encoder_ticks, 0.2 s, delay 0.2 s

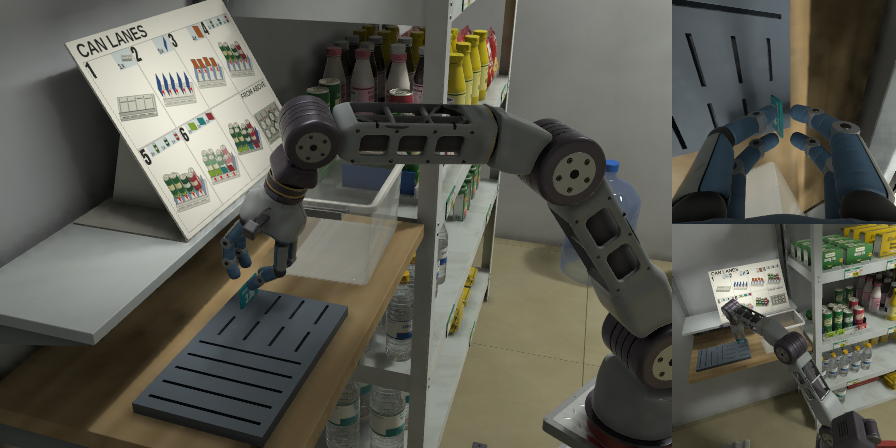R joints 29 27 57 -13 76 34, 871 -379 70, 19 -36 -91, 43 -81 40, 14, tips 18 -15 147, 18 15 146, -18 15 147, -18 -14 146. Torso joints 65. Base. Camera 1387 407 600, -59 -68 -44, -75 66 -1
2376,2359,2697,1899,2908,2438,14,18,-15,147,18,15,146,-18,15,147,-18,-14,146,65,0,0,2048

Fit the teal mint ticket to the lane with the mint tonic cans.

2379,2357,2743,1897,2864,2445,14,18,-15,147,18,15,146,-18,15,147,-18,-15,146,65,0,0,2048
